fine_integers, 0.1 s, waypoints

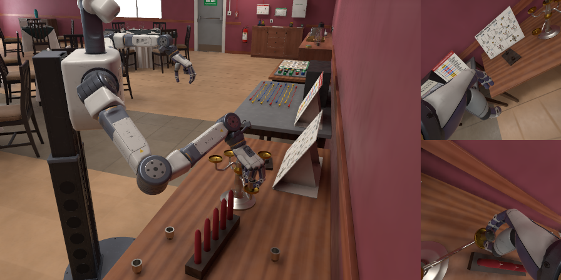R 573 -358 179, 1 1 -100, 63 -78 0, 22, tips 14 28 124, 24 65 125, 6 64 125, -10 42 56, -22 42 51. L 429 400 373, 0 0 -100, -91 42 0, 55, tips 15 -12 125, 24 -82 125, 6 -82 126, -10 -40 66, -21 -39 59. Base. Camera 223 -1291 769, 19 90 -40, 98 -20 2
57289,-35766,17905,-29584,-10480,-108,2201,1373,2768,12384,2373,6499,12488,636,6439,12491,-1019,4184,5620,-2189,4185,5097,42949,40002,37294,-16848,26507,33,5527,1466,-1206,12474,2412,-8225,12536,636,-8241,12564,-1021,-4040,6601,-2125,-3938,5919,0,0,0

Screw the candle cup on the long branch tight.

57350,-35774,18005,-29919,-9694,-10,679,1799,4659,11869,2185,5754,12214,624,5663,12172,-1057,4196,5597,-2116,4067,5218,42966,39908,37297,-16735,26589,9,5533,1464,-1215,12475,2409,-8229,12534,633,-8244,12560,-1028,-4032,6599,-2086,-3926,5760,-1,0,-3
